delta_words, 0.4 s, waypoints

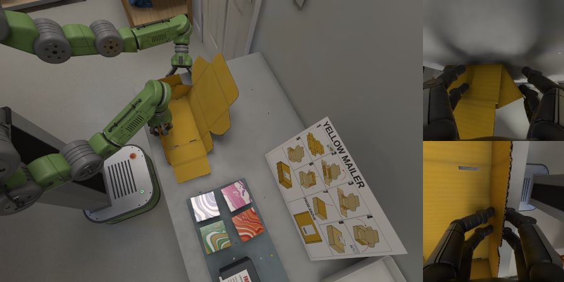R -196 846 392, -15 99 -4, -91 -15 -38, 0, tips 19 -4 144, 18 8 147, -18 6 147, -18 -7 146. L -113 838 596, -1 63 -78, 100 0 -2, 94, tips 18 55 146, 18 -55 147, -18 -53 147, -18 56 147. Base. Camera 885, 2 93 37, 100 -3 0

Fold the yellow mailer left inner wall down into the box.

R down 4 tipaway 0 open 1t500523485i500458469m500460469r500541470 L left 28 up 7 near 12 tipnear 6 ccw 5 tipleft 1 open 1t501500499i500500500m500499500r500499499 B500500500
